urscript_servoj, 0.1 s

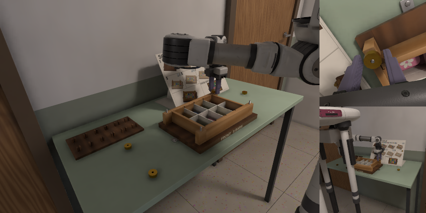R joints -46 97 92 123 86 84 27, 630 -106 85, 0 0 -100, -97 24 0, 35. Torso joints 640. Base. Camera 77 634 445, 73 -53 -44, -61 -79 -7
servoj([-0.8103, 1.6920, 1.6127, 2.1544, 1.4959, 1.4664, 0.4715])
rq_move(174)
set_torso([0.640])
set_base([0.000, 0.000, 0.0000])

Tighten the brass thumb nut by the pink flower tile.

servoj([-0.8136, 1.7078, 1.6219, 2.1530, 1.4817, 1.4440, -0.0234])
